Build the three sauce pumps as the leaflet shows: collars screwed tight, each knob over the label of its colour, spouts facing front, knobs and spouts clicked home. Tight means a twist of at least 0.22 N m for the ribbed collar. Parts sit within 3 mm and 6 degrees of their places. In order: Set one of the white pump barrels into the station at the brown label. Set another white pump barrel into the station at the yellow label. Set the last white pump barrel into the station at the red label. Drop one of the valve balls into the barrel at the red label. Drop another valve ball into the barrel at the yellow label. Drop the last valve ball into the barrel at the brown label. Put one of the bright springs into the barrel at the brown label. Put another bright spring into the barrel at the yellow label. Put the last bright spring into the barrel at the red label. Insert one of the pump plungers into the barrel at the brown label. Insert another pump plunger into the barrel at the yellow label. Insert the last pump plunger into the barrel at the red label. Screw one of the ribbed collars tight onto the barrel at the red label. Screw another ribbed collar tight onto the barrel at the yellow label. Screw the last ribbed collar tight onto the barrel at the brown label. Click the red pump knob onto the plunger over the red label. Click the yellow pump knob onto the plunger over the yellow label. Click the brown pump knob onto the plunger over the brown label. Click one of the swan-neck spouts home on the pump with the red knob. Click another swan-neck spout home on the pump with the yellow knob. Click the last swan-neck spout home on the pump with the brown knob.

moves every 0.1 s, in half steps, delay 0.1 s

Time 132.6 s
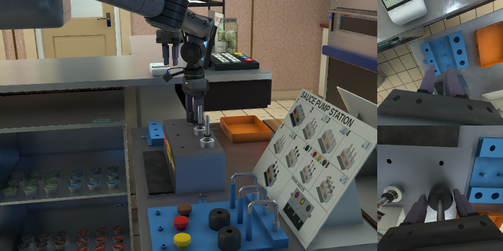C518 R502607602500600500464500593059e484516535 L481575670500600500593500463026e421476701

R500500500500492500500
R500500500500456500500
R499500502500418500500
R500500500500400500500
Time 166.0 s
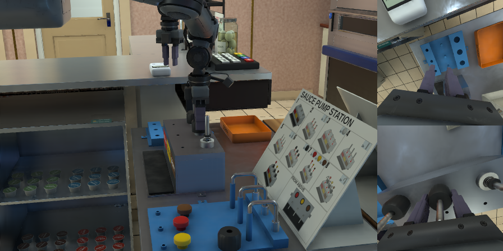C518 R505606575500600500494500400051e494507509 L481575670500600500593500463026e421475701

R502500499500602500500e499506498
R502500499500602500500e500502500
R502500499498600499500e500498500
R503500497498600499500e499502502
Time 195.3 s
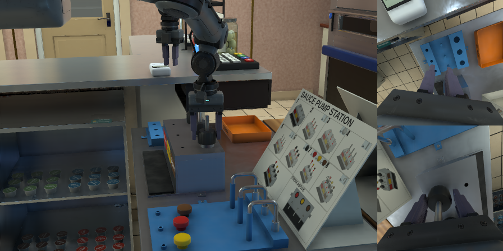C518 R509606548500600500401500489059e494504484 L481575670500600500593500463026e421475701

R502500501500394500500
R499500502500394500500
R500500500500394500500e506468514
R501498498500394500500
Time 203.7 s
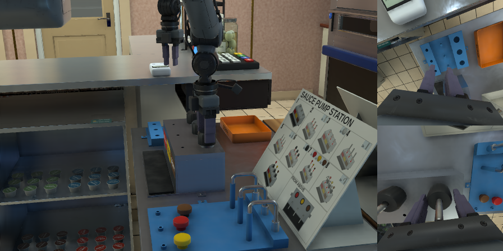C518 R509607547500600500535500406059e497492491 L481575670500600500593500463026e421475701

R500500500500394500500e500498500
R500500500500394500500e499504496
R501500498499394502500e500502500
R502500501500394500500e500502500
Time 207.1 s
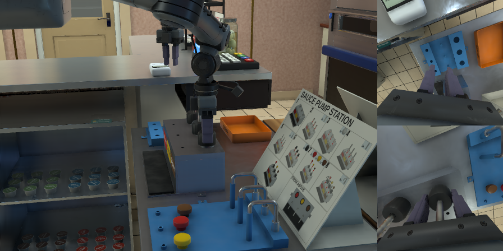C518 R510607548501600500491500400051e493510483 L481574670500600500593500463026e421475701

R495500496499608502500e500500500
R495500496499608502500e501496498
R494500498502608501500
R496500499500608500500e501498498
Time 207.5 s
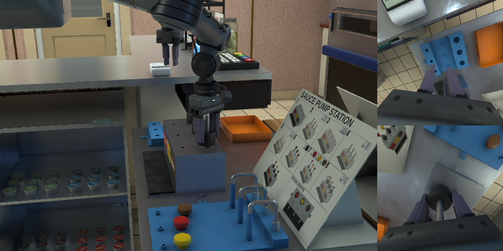C518 R509607548500600500421500438051e493510483 L481575670500600500593500463026e421475701

R496500499500608500500
R496500499500608500500e499500498
R497500497500608500500e501496498
R497500497500608500500e502494501
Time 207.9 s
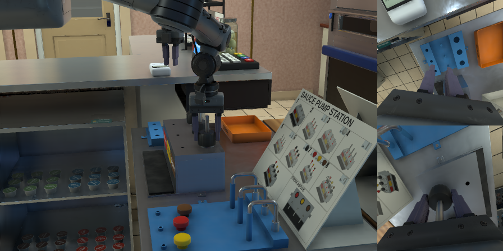C518 R509607548500600500401500515051e492511483 L481574670500600500593500463026e421475701

R497500497500608500500e501498498
R497500497500606500500
R497500497500602500500
R497500497500574500500
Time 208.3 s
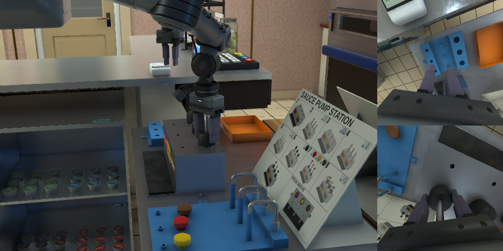C518 R509607548500600500443500582051e492511482 L481574670500600500593500463026e421475701

R497500497500542500510
R497500497499518502508
R497500497499506502500
hold
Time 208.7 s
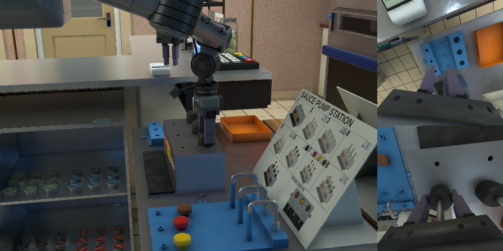C518 R509607548500600500477500597051e491514482 L481574670500600500593500463026e421475701

hold
hold
R502500501500492500500e503492503
R502500501500454500500e505486504
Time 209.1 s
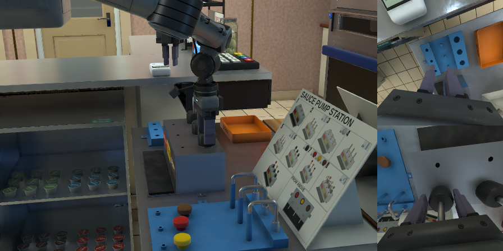C518 R509607547500600500478500597059e491514482 L481575670500600500593500463026e421475701

R500498500500414500500
R500500500500398500500e509476505
R500500500500394500500
R499498502500394500500
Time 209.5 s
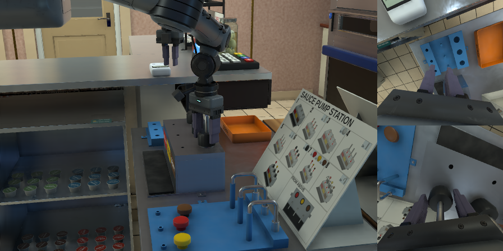C518 R509608547500600500431500572059e492510483 L481575670500600500593500463026e421475701

R500500500500394500500e508472509
R500500500500394500500
R502498501500394500500
R500500500500392500500
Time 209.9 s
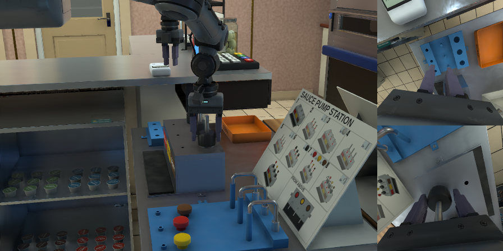C518 R509607548500600500400500500059e494504484 L481574670500600500593500463026e421475701

R500500500500392500500e507470510
R500500500500394500500
R500500500500394500500
R500500500499394502500e506470516
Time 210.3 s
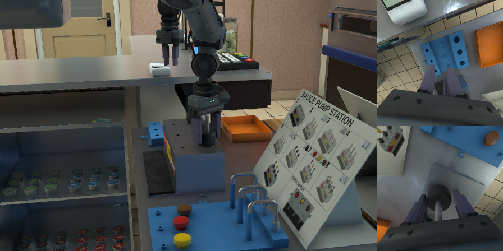C518 R509607548500600500431500427059e496499487 L481575670500600500593500463026e421475701

R500500500500394500500
R502498501500394500500
R500500500500394500500e502482509
R500500500500394500500e501492504
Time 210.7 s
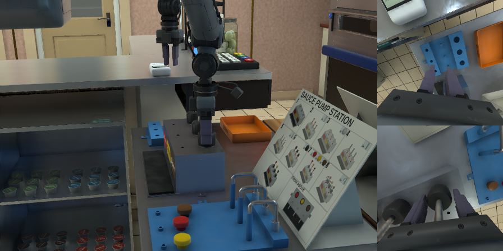C518 R509607547500600500505500400059e497493490 L481575670500600500593500463026e421475701

R500500500500394500500e500498500
R500500500500394500500e499504496
R500498500500394500500e499500496
R500500500500392500500e499504496
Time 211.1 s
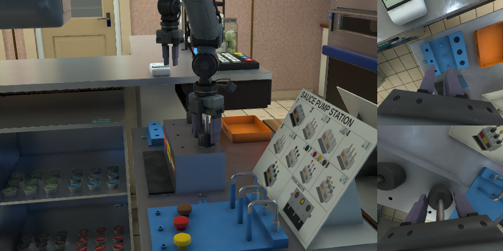C518 R509607548500600500576500435059e497492491 L481575670500600500593500463026e421475701

R500500500500392500500
R501500498499394502500e500500500
R500500500499394502500e498506493
R498502499500394500500
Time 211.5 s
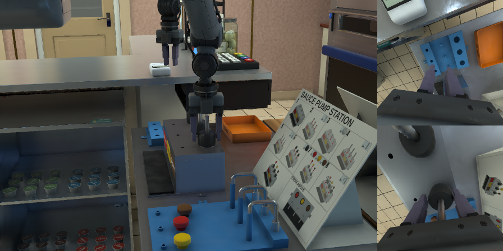C518 R509607548500600500599500511059e497492491 L481575670500600500593500463026e421475701

R500500500500398500500e500484506
R502500501500426500500
R500500500500460500500
R500498500500482500500
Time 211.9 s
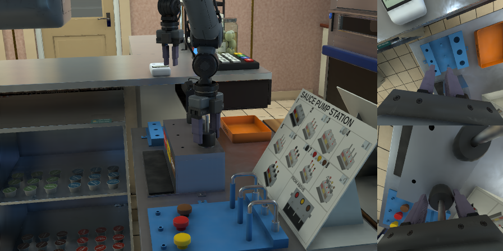C518 R509608547500600500569500573059e497490492 L481575670500600500593500463026e421475701

hold
R500500500
R500500500500502500487
hold
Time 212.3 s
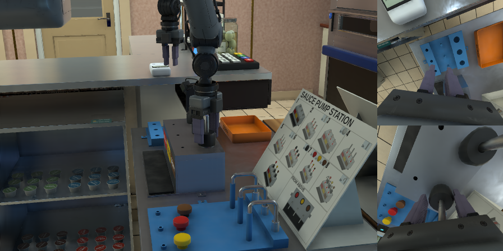C518 R509607547500600500563500578059e497490492 L481575670500600500593500463026e421475701

R500500500500500500500
hold
hold
hold
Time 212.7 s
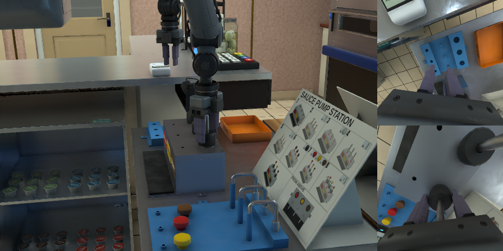C518 R509607548500600500563500578051e497490493 L481574670500600500593500464026e421475701

hold
R497502497499500502493
R497502497499500502504
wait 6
R497502497499544502500
R497502497499588502500
R497502497499604502500
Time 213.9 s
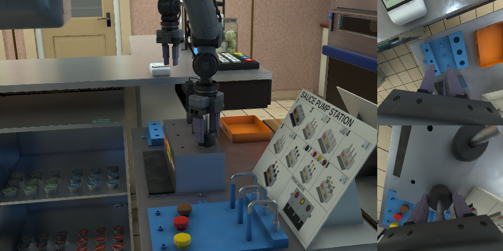C518 R509607548500600500579500562051e497491492 L481575670500600500593500463026e421475701

R497502497500604500500
R497502497500606500500
R497502497500606500500e494524484
R497502497500606500500
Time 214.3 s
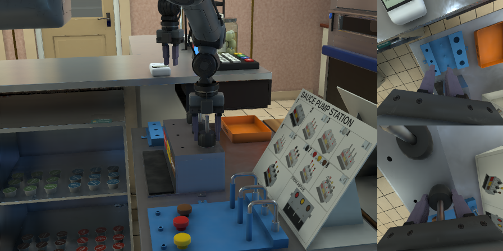C518 R509607548500600500599500488051e496497488 L481574670500600500593500463026e421475701

R497502497500604500500
R497502497500606500500
R497502497500606500500
R497502497500604500500
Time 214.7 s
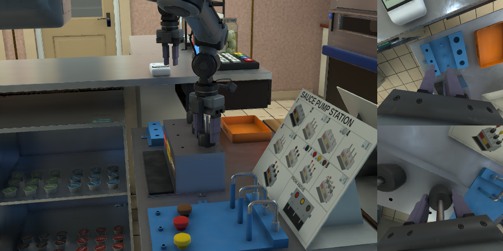C518 R509607548500600500561500421051e495503485 L481574670500600500593500463026e421475701

R497502497500606500500e493522490
R497502497500606500500
R497502497500604500500
R497502497500604500500
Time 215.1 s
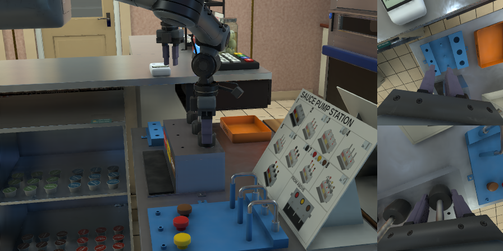C518 R509608548500600500487500401051e493508483 L481574670500600500593500463026e421475701

R497502497500606500500e497504495
R497502497500606500500
R497502497500606500500e499500496
R497502497500606500500e501498498
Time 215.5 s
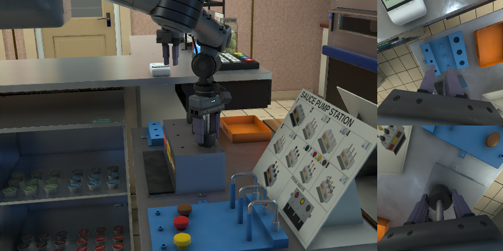C518 R509608548500600500420500440051e492511483 L481574670500600500593500463026e421475701

R497502497500604500500e501496498
R497502497500604500500e499498496
R497502497500606500500e499504498
R497502497500606500500e499500496
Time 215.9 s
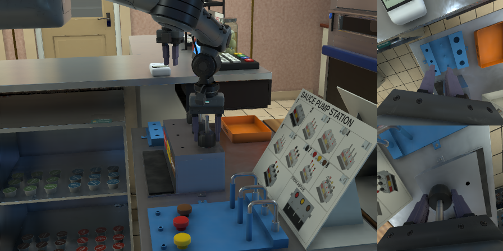C518 R509608548500600500401500515051e492511483 L481574670500600500593500463026e421475701

R497502497500602500500
R497502497500584500500e499504498
R497502497500566500500e502492501
R497502497500558500500
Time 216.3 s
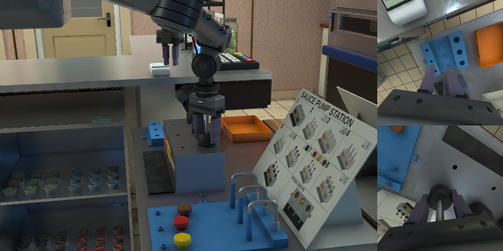C518 R509608548500600500432500573052e492511482 L481574670500600500593500463026e421475701

R499502498498558499500
R499502498500558500500e498508499
R501502498499554502500
R499502498499536502500
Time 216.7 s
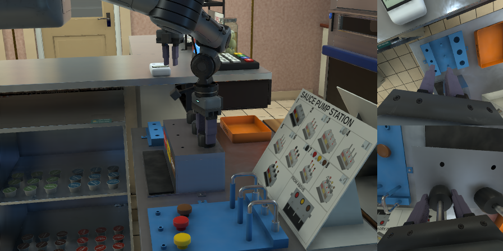C518 R509608548500600500466500594051e492512482 L481575670500600500593500463026e421475701

R499502498500516500500
R501502498
hold
R501502498500504500515
hold
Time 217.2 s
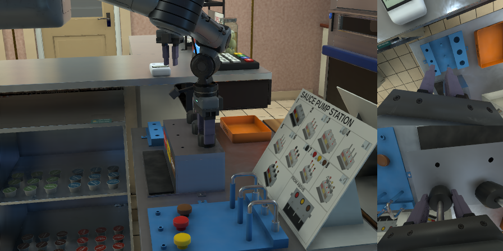C518 R509608548500600500476500597051e492512482 L481575670500600500593500463026e421475701

hold
hold
hold
hold
hold
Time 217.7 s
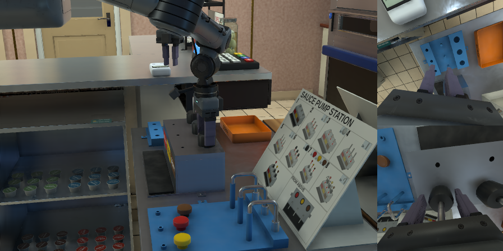C518 R509608547500600500477500597066e491513482 L481575670500600500593500463026e421475701

R500488500501480498500
R502476501501456496500
R502468499502438494500
R501466498504430493486
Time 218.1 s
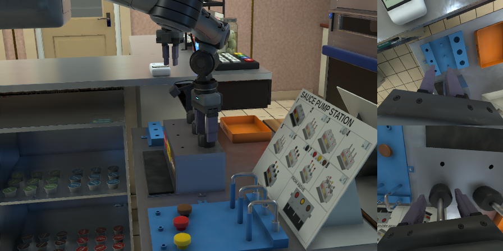C518 R509605548502600501457500590066e492511481 L481575670500600500593500463026e421475701

R498470493506426493500
R495474482506430495500e495468459
R487484452505446497500e484474435
R479498423505462497500e469484414
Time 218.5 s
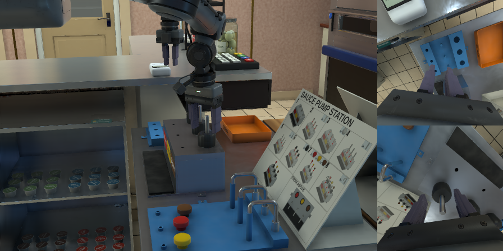C518 R508598545505600507417500556055e492504474 L481574670500600500593500463026e421475701

R473522407502468499500
R473540407502468499500
R474552411504468499500
R472556410504470499500
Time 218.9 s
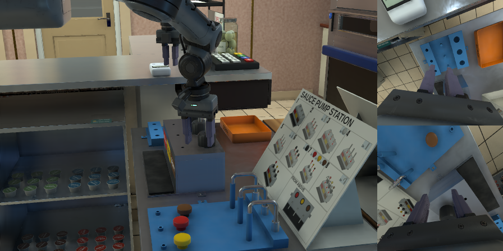C518 R503604525504599511406500533052e483503456 L481574670500600500593500463026e421475701

R474556411504470499500
R474556411504470499500e449502445
R474556411502472499500e453498453
R474556411502472499500e456502460
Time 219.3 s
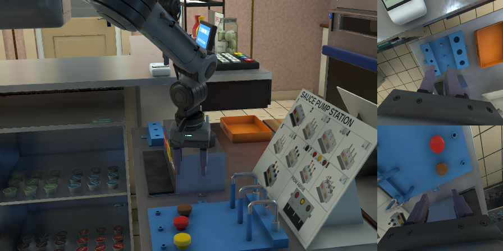C518 R497616505501599514401500511052e472505441 L481574670500600500593500463026e421475701

R473554413504472499500e458502465
R478550420504474499500
R483538437502478501500
R488526457500486500500
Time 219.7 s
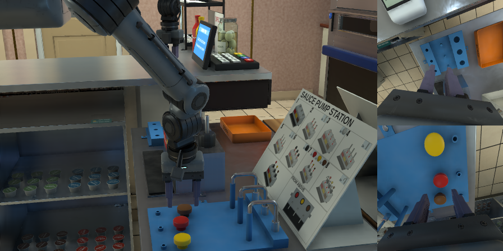C518 R492628487498599517400500491052e463505434 L481575670500600500593500463026e421475701

R494514479500494500500
R498504493500498500500
hold
hold
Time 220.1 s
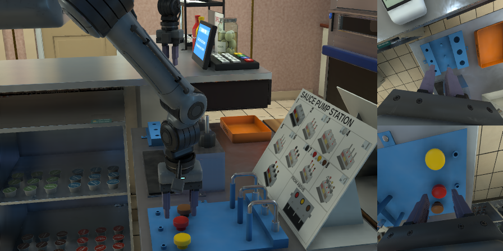C518 R491630483497599517401500486052e461506432 L481575670500600500593500463026e421475701

R501514504
R504530507
R502534507
R500528500
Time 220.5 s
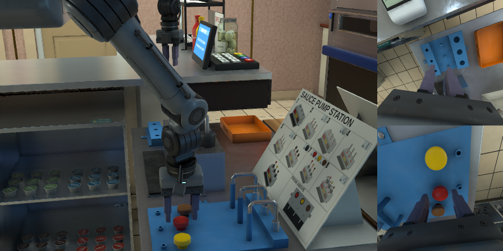C518 R491635484497599517401500486052e462508434 L481575670500600500593500463026e421475701

R501516498
hold
hold
R500498500500500500477
hold
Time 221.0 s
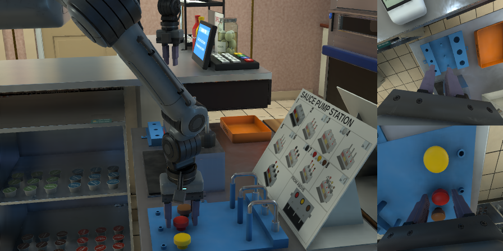C518 R491637484497599517401500486052e463510436 L481575670500600500593500463026e421475701

R500500500
hold
hold
hold
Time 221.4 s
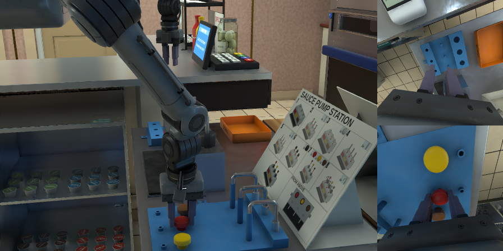C518 R491637484497599517401500486036e463510436 L481575670500600500593500463026e421475701

hold
R500500500500500500490
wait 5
R499482502
R500460508
R504440528500498500500
R505430554500496500500
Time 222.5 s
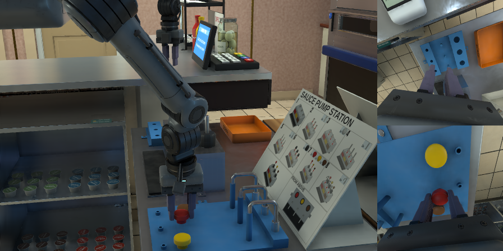C518 R491631485497599517401500486036e462508434 L481575670500600500593500463026e421475701

R507430577500494500500e525478514
R507438590500494500500e542482529
R508442594500494500500
R506442593499494502500
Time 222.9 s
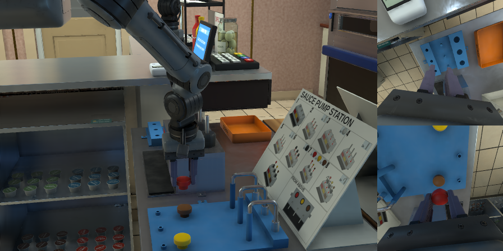C518 R493617502497599517402501482036e467503436 L481575670500600500593500464026e421475701

R506442593499494502500
R508442592500494500500
R508442594502494501500
R506442593502494501500e550482565
